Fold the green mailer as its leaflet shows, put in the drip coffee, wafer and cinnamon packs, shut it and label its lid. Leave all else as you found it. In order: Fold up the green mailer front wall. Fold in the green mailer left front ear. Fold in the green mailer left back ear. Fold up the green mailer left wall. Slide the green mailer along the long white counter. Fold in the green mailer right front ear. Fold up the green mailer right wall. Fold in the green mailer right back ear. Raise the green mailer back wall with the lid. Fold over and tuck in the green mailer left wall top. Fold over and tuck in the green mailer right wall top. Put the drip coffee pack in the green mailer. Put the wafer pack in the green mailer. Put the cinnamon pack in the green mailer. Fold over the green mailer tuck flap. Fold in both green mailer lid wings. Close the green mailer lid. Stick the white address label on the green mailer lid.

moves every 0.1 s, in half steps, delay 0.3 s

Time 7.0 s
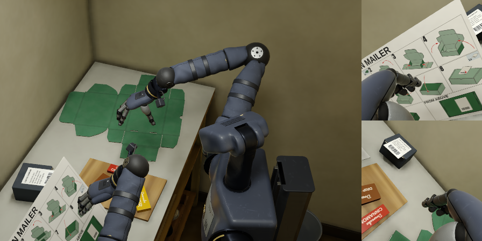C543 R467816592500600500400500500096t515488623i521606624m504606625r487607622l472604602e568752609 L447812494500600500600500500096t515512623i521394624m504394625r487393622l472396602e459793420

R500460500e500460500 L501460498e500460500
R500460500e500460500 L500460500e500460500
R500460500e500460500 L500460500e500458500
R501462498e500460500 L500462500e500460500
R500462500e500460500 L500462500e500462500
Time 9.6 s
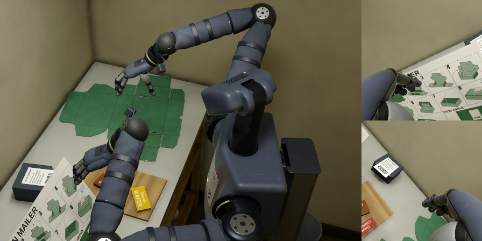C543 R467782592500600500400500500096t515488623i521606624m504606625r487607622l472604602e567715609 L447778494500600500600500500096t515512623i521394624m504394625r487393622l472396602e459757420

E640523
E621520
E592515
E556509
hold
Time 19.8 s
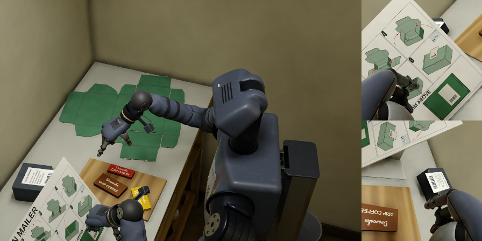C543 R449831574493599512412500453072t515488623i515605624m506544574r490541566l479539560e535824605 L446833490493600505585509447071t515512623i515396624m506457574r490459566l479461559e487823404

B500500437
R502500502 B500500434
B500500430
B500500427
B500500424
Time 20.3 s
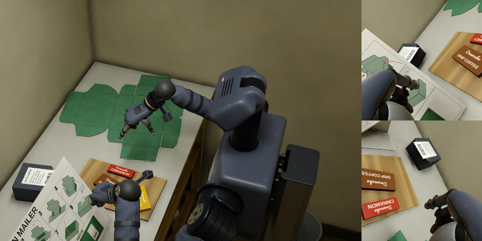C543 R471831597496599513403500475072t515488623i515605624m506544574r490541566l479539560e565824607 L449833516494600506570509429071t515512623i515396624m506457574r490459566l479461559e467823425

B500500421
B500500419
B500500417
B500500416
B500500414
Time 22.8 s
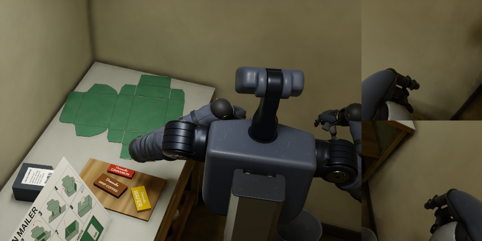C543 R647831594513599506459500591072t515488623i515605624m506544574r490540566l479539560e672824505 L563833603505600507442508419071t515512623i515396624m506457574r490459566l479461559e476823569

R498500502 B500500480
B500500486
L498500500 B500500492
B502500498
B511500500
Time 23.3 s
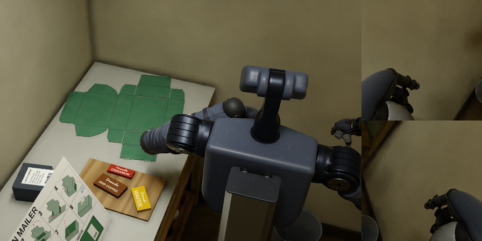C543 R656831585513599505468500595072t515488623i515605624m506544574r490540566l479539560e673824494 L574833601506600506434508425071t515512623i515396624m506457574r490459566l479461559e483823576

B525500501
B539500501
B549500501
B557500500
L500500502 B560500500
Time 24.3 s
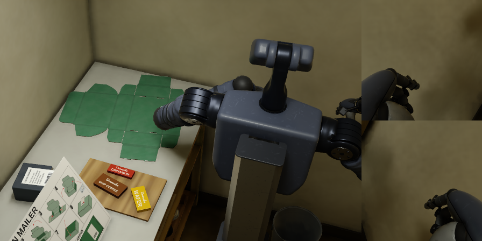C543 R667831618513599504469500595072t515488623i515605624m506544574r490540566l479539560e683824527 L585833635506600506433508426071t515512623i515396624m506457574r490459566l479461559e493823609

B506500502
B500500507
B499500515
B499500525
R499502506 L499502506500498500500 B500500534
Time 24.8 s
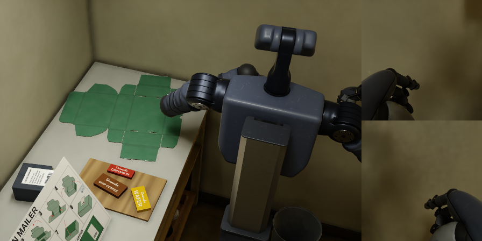C543 R671831633513599504469500595072t515488623i515605624m506544574r490540566l479539560e687824543 L589833650506600506434508426071t515512623i515396624m506457574r490459566l479461559e497823623

B500500542
R496498500 L498500498 B500500549
R496498498500498500500 B500500555
B500500561
L498500502 B500500567
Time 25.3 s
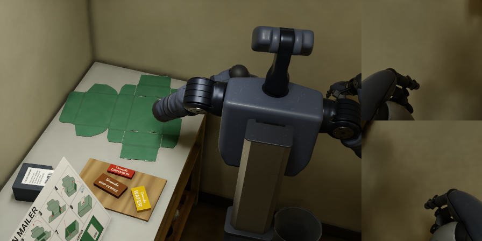C543 R659831644512599506458500591072t515488623i515605624m506544574r490540566l479539560e686824558 L576833651505600507444509418071t515512623i515396624m506457574r490459566l479461559e487824612

B500500572
B500500576
R498500500 B500500579
B500500581
B500500583
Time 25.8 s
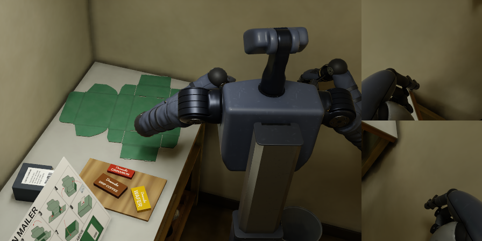C543 R634831660511599509438500579072t515488623i515605624m506544574r490540566l479539560e680824581 L551833649503600508463509408071t515512623i515396624m506457574r490459566l479461559e474823594

B500500583
B500500582
B500500580
B500500578
B500500574
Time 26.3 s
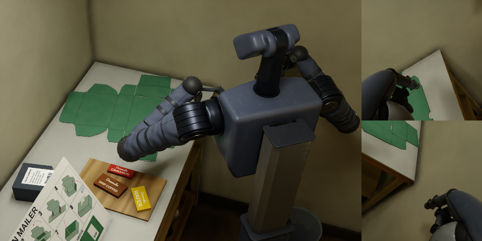C543 R595831674508599511417500556072t515488623i515605624m506544574r490541566l479539560e662824611 L519833637501600509493509401071t515512623i515396624m506457574r490459566l479461559e462823562

B500500570
B500500565
B500500559
R503500500 B500500552
B500500544
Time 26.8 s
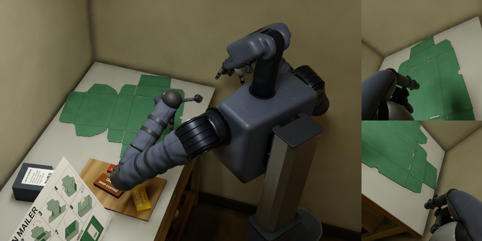C543 R552831674504599513404500528072t515488623i515605624m506544574r490541566l479539560e633824637 L491833616498600508523509403071t515512623i515396624m506457574r490459566l479461559e461823524

L503500500 B500500537
B500500529
B500500520
R503498500 B500500511
R504498502500502500500 L501500502
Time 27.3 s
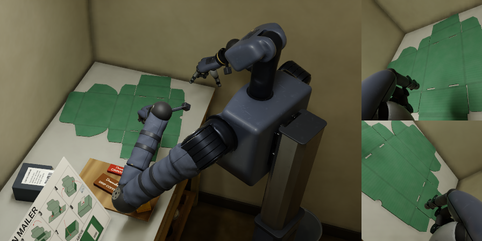C543 R531831669502599514401500512072t515488623i515605624m506544574r490541566l479539560e619824645 L480833602497600508539509408071t515512623i515396624m506457574r490459566l479461559e464823509

hold
hold
hold
R499500498
L500498500
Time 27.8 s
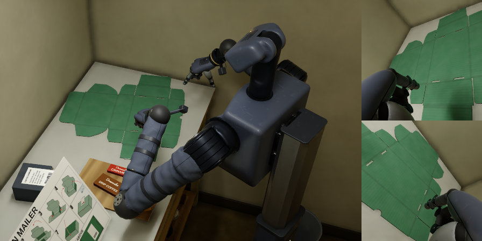C543 R526831668501599514400500509072t515488623i515605624m506544574r490540566l479539560e615824647 L478833598496600508543509410071t515512623i515396624m506457574r490459566l479461559e465824505

hold
hold
hold
R471510503501484502500 L509506513500498500500t500498501i500502501
R440522505504466502500t500502501i500498501 L518512529500494500500t500492502i500508502m500500499r500500498l500500499
R418532508506454501500 L524518542501490502500t500497501i500501501m500500501r500500499l500501500
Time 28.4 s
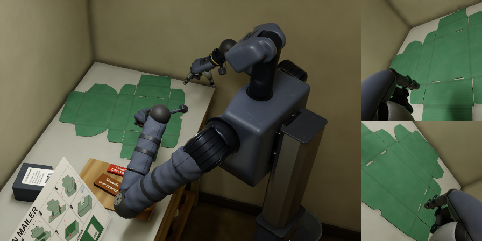C543 R526831668501599514400500509072t515488623i515605624m506544574r490540566l479539560e615824646 L478833599496600508542509410071t515512623i515396624m506457574r490459566l479461559e465824505

R406538508505448504500 L528522548501490502500t500488503i500511502m500500499r500500498l500500499
R402538509505446504500 L533524552501490502500t500498500i500501500m500500501r500500501l500500501
R401536507505444504500t500503501i500499500 L535524554503488501500t500496501i500504501m500500499r500500501l501500500
R401536507506444505500 L535524554503488501500t500486502i500511501m500500497r500500498l500500498
R402538509506444505500 L533524552501488502500t500499499i500495498m500500501r500500501l500500501
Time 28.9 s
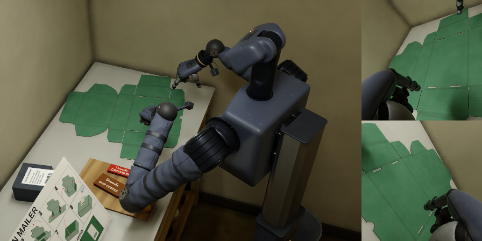C543 R507838669494598516404499473069t515490624i515602625m506544574r490541566l479539560e599823651 L484837608495600508549509413056t515503626i515407627m506457574r490460565l479461559e472828518

R400538510506444505500 L533524552501488502500t500504498m500500501r500500501l500500501
R403538511505446504500t500503500i500501499 L532524553503488501500t500504497i500492497m500500502e532504551
R417548506505454504500t500508502i500496501m500500499l500500499 L533524552503490501500t500501499i500500499
R433560505505462504500t500501500i500502499m500499500l501500500 L533522552501490502500t500496500i500504500
R461560503504478502500t500508501i500496500m500500499r500500499l500500499 L533522552501488502500t500496498i500505498
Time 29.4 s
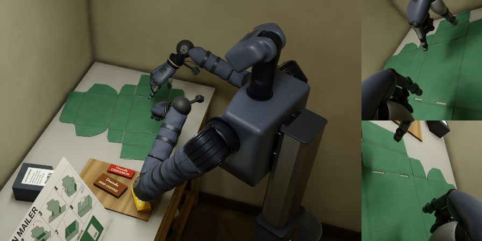C543 R483847672484597516427499432063t515492624i515597626m506544574r490541566l479539560e576817653 L492843622493599509557511419052t515499626i515407626m506457574r490460566l479461559e480831529

R488550501t500520502i500483502m500500497r500500497l500500497 L533524552503488501500t500495497i500505497e527490547
R503544501t500497499i500507498m500500501r500500501l500499500 L533534548503490501500t500495494i500506493e508480543
R503536501501500502500t500499500i500507499m500500501r500500501l501500501 L528542541501492502500t500492498i500507500m500500499r500500499e496474539
R500534500t500508500i500496500m500500498r500500499l501501499 L518554526t501484501i501516500m500500497r500500497l500500498e488476528
R499532498t500494499i500507498m500500501r500500501l500500501 L506560513502498499500t500499497i500503492m500500501r500501500l501500500e480480514
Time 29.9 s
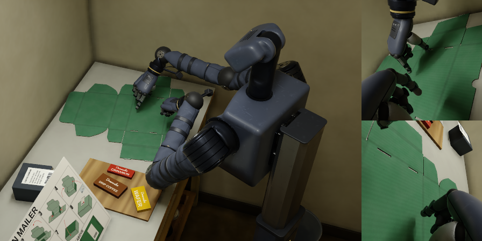C543 R468863673478597513448500414040t515508627i515582629m506544572r490540564l478539558e555809649 L501851637492599509566512426045t515495622i515412623m506457574r490460566l479461559e489829545

R502528499t500506500i500499500m500500499r500500499l500500499 L499556503502498499500t499501491i499497492m500500501r500500501l500500501e480484506
Rt501517500i501487501m500500497r500500497l500500498 L497546502i499494493e482488505
Rt502519500m500500497r500500497 L495528503t500500492i500499495e488494503
Rt502515500i502490501m500500497r500500497l501501498 Lt500498500i500504498l500500499
Rt503510500i501493500m500500497r500500497l501501498 L495502503t500500498i500501497l501500500
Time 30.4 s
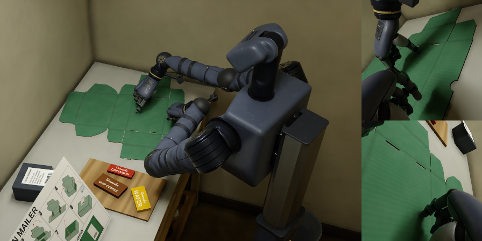C543 R468867673476596514448499414049t514502626i514589627m506543573r490540565l479539559e554809648 L505864642490599510569514429033t516487617i516421615m506457574r490460566l479461559e486825550

Rt503505500i501495500m500500497l501501498 Lt500496499i500503500r500500499l501500499
Rt503501500i501498500m500500497r500500497l500500498 Lt501492497i501506499m500500497r500500497l500500498
Rt503498500i501501499m500500497l500500498 Lt500500498i500499499m500500501r499500500l500500501
Rt503495500i501503499r500501498l500500498 Lm500500501r500500501l500500501
Rt503494500i501504499m500501499l500501499 L493504507t500505500
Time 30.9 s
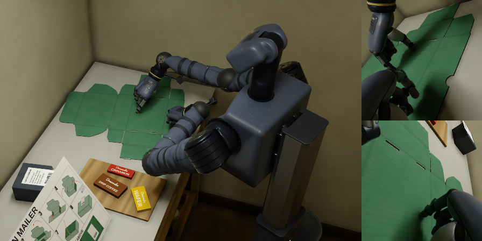C543 R468867672476596513449499414044t512507626i515589627m506544567r490540560l479540554e554810649 L505867642491599510569514429030t515484610i515422611m506457574r490460566l479461559e484824550

Rt502493500i500505500m500501501r499501501l500500501
Ri500506499m500500503r500500502l500500502
Rt502492499i500507499m500499504r500500503l500499503
Rm500499504r500500503
Rt503494499m500500503r500500503l501499502 L498504504
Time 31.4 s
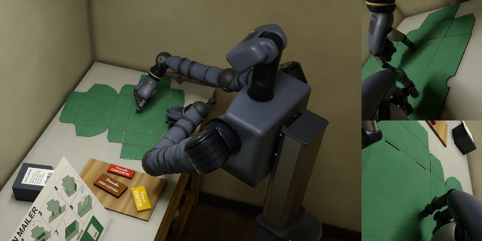C543 R467867672476596514449500414048t512505626i515591627m506544566r490541558l478541553e553810648 L504867642491599510569513429032t516486609i515420609m506457574r490460566l479461560e485824550

Ri501503500m500500502l501499502 L498512504
Rt503494500m500500502r500499502 L497520502e494494502
Rl500500501 L497524502e491490504
Rr500500501l500500501 L495524503e492492503
Rt503496500i501500500m500500501r500500501 L483516504e490494500
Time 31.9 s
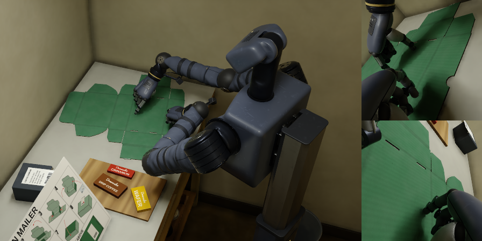C543 R468867672477596514449500414052t512502625i514595626m506543571r490541563l479539557e554810648 L504869642491599510569513429033t516486609i515420609m506457574r490460566l479461560e484824550

Rt504503500i501494501m500500499r500500499 L469508504
Rt504508500i502490501m500500497r500500497l501500498 L467486505
Rt504509501i502489502 L470460506
Rt504506501i502492501m500500497r500500497l501501497 L468442507t497498499
Rt504503501i502496501m500500497r500500497 L463440506t498494497i501503498e470474502
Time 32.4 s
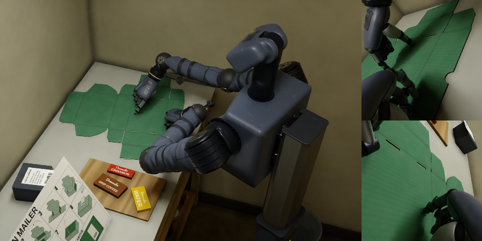C543 R468867672476596514448500414055t511500625i513596626m506543571r490540563l479539558e553810648 L502870642491599509569513429034t518487609i515420609m506457574r490460566l479461560e481821550

Rt504500500i502498500m500500497l500500498 L460450508t498493499i501504499m500500499e470474502
Rt505498500i503500500m500501498r499501499l500501499 L457466508t499487498i501509498m500500497r500500497l500500498
R506524501i503501500m500501501r499501500 L456480506t499481497i502514497l501500497
Rt505497500i502501500m500500502r500501502l500500501 L451490507t500475494i503517494m500500497r500500497
Ri502501500m500500503r500500503l500499502 L432506508506500508500t500480496i502510497m500500497r500500497l501499497
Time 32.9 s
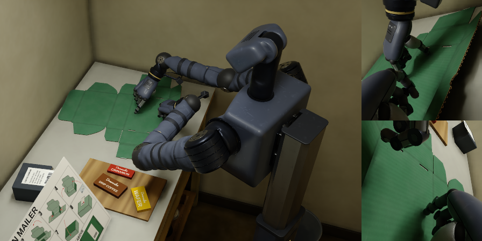C543 R467867673476596514448500414052t510501625i512594626m506543566r490540559l479540554e553810648 L495858643491599510569513429032t517488610i516424608m506457574r490460566l479461559e475816550

Rt505496500m500500503l500499503 L415522510512500514500t500503498i498490503m500500502r500500502l500500502
Ri502502500m500500503r500500502 L424532509516500516500t500512499m500500502r500500502
Rr500500502 L443540505519500516500t498514500m500500504l500500504e491510472
Rm500500502l501500501 L466532504512500511500t498508500r500500502
L487516502l500500501
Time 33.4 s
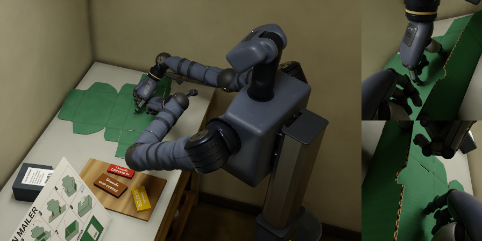C543 R467867672476596514448500414054t510501625i513594625m506544570r490541562l478540556e553810648 L479857644485598516567522430014t519474606i518433607m506457571r490460563l479461557e469815545

Rt505496500r500500501l500500501 L512492499501498502500
Ri502503500 L532472497502498503500
Rm500500501 L547466497502500503500t499500499
L550472495503500505500
L548480484t499499498e509506503
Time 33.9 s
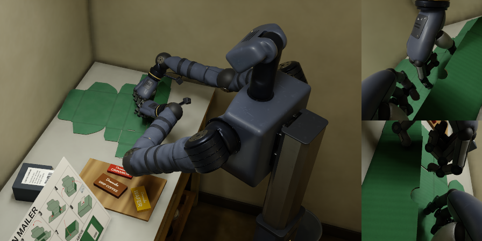C543 R467867672476596514448500414054t510501625i513594625m506544572r490541564l479539558e553810648 L477859645478595523566531432027t518484607i516427608m506457574r490460566l479461560e470817543

L537486470504496502500t498503500i500495500e503508493
L523488445505492504500t498503500
L516488424505490507500t499502501
L512490422505492507500t500503503i499496503
L508492434505492507500t500503503
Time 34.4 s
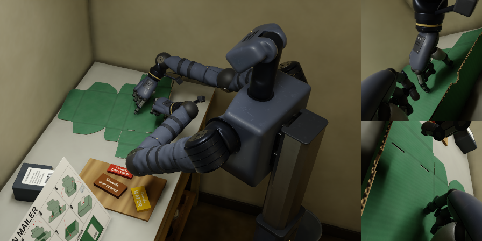C543 R467867672476596514448500414054t510501625i513596626m506544573r490541564l478539558e553810648 L489852639474593526566537435028t516484607i516424608m506457574r490460566l479461560e471819542

L506496462
L500500490501498502500
Le497496502
hold
hold
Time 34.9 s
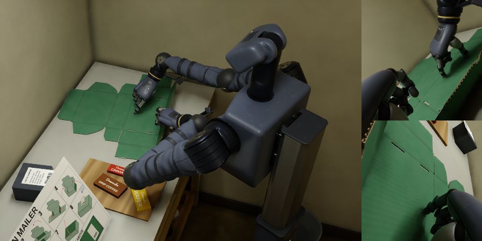C543 R467867672476596514448500414054t510500625i513596626m506544573r490541564l478539558e553810648 L491849622468590528568543441035t515487610i515419611m506457574r490460566l479461560e470823533

hold
hold
hold
L499502503
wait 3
R508528502 L501508523495504496500t500498500i500502500
R508532502 L507512546492508491500t500494500i501507499m500500499r500500499l500500498
R509534503 L510516564487510487500t501495497i501505497m500500501r499500500l500500499
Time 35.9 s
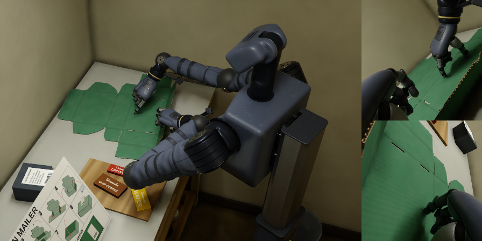C543 R467867672476596514448500414054t510500625i513596626m506544573r490541564l478539558e553810648 L491849622468590528568543441035t515487610i515419611m506457574r490460566l479461560e470822534

L509522574485512486500e513484547
L499532573485514486500i500501498m500500501r500500501l500500501
R508532502 L484538565488512486500t500498498i500502499
L454526546488506486500t500498499i500503499m500500499
L427508528487502487500i500501500
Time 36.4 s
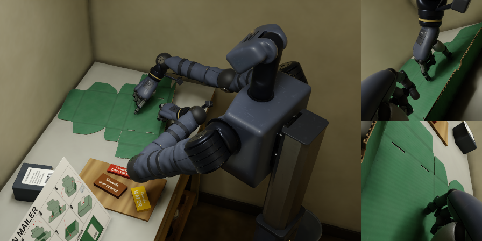C543 R467867672476596514448500414054t509501625i512596625m506544573r490541564l478539558e554810648 L494853636478595521566530431026t516482607i516424608m506457575r490460566l478461559e473819544

L412500517495502496500t500498500i500502500r500500499
L414506513506500505500t501499500i500499500r500499500e468484478
L430522511515500511500t500499500r500499500
L451534510516500513500r500500501
L473530506511500509500t498499499
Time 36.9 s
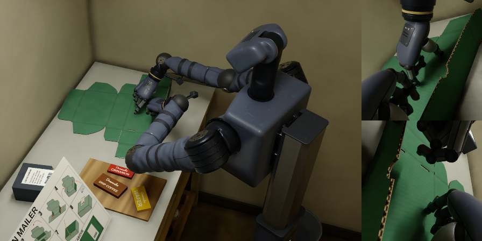C543 R468867672476596514448500414054t509501625i512596625m506544573r490541564l478539558e554810648 L480857644487598514565520426024t518481607i517427607m506457574r490460566l478461560e469815544

L491512504t498499500
L510492500
L530476498501500502500r500500499
L547470494502500503500t497500501
L552474491503500505500e510504508
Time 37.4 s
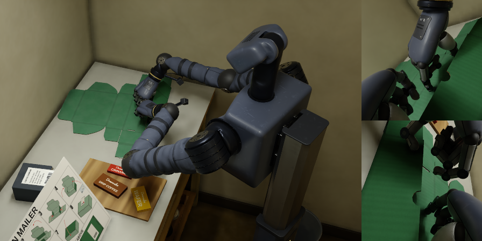C543 R468867672475596515448500414054t508501625i511596625m506544573r490541564l478539558e554810648 L472860645480595524563531429024t518480606i516426607m506457574r490460567l478461560e468817541

L544482482503498505500e507506500
L532486469504496502500t498504500i500496500e504510488
L519490443505492504500i499496500e495516467
R507532503 L511488424506490505500t498504500e489516452
L506490423505490507500t500504503i499496504
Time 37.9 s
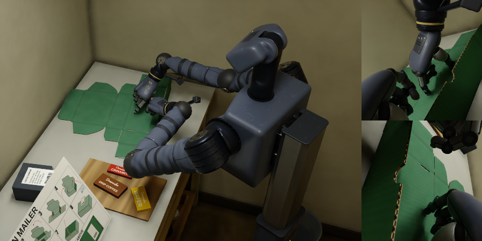C543 R468867672476596514448500414054t509501625i512596625m506544573r490541564l478539558e554810648 L485852641476593526563536431024t515480607i517426607m506457574r490460566l478461560e470819541

L503494437503492505500t501503503i499497504
L501500466
Lt501501501
hold
hold
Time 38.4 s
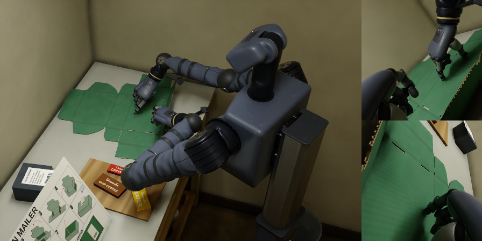C543 R468867672476596514448500414054t509500625i512596625m506544573r490541564l478539558e554810648 L488849624470591529566542437033t514486609i515419611m506457574r490460566l478461560e468822531

L496502505500500500500
hold
L495518503501500502500t500504506i500496506
L491546504505500507500
L477560506507506507500t500503506i500496506e497506478
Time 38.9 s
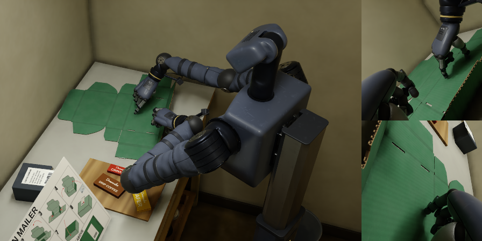C543 R468867672476596514448500414054t509500625i512596625m506544573r490541564l478539558e554810648 L488849622469590529566543438034t515487610i515419611m506457574r490460566l478461560e468822530

L461554510507514507500t500501502e479492469
L444532521506528505500t500501501e458468463
L434506538503548501500t500501501e437440461
L438488555500564500500e429422474
L454486570500572500500e440420497
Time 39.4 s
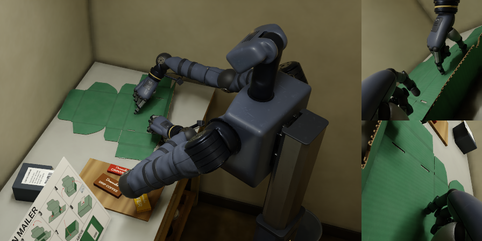C543 R468867672476596514448500414054t509501625i512596625m506544573r490541564l478539558e554810648 L482860623466587536558549436041t515492617i515414619m506457574r490460566l478461560e467823525

L478494581499570496500t499499500e460432527
L497500587500564493500t498499500e480446555
L515506582500552490500
L529512570500538486500t499499500
L537516557499526484500
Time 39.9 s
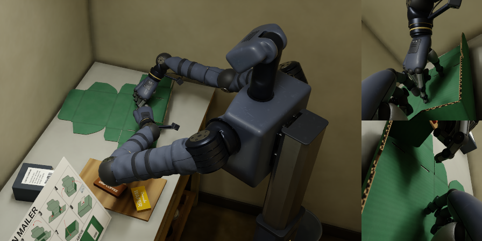C543 R467867672476596514448500414055t509500625i512596625m506544573r490541564l478539558e554810648 L473858642496587550509550414043t515493618i515414619m506457574r490460566l478461560e452803526

L538518549500518486500t500499500
L531516535499512488500
L515512519
L489500498499498503500t501499500
L461490476501490512500
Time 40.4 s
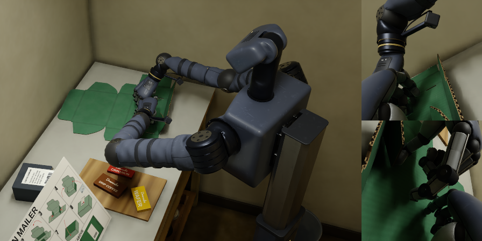C543 R467867672476596514448500414054t509500625i512596625m506544573r490541564l478539558e554810648 L483861656518586548494549413042t514492618i515414619m506457574r490460566l478461560e457802541

L446484450501480516500t502500499
L448482424501470516500
L464466426496466512500t500499498i500501500
L485438450485466506500t500495500i501507499m500500499r500500499l501500499e464434476
L484436472478470500500t501487500i502515498m500500497r500500497l501500497e466408511
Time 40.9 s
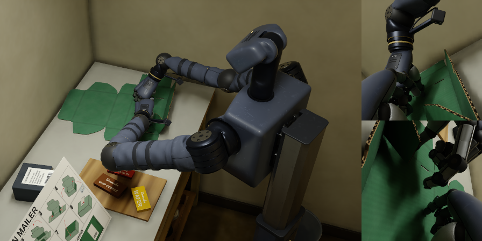C543 R467867672476596514448500414054t509500625i512596625m506544573r490541564l478539558e554810648 L474858645503587550501550413041t515491617i515414619m506457574r490460566l478461560e451801528

L460464488476478497500t500498494i500503492m500500501r500500501l501500500
L433500490475482495500t500501492i499498492l500500501
L412528485474480494500t500504493i499495494
L403544479474478491500t500497500i500503499m500500499r500500499l500500499
L404552476476478490500t500500499i500500499m500499500r499500500l500500501e496472508
